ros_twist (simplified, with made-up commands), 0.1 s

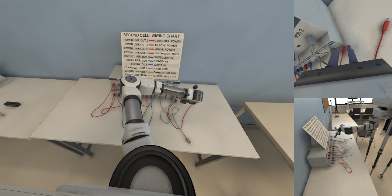R 772 -202 64, 61 12 -78, -21 -93 -31, 27. Base. Head 5 49. Camera 248 7 636, 66 6 -75, 9 -100 0

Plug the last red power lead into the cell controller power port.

twist: {linear: {x: 0.005, y: 0.005, z: -0.015}, angular: {x: 0.04, y: 0.00, z: 0.04}}
gripper: {position: 0.027}
cmd_vel: {linear: {x: 0.000, y: 0.000}, angular: {z: 0.00}}
head: {pan: 0.00, tilt: 0.00}
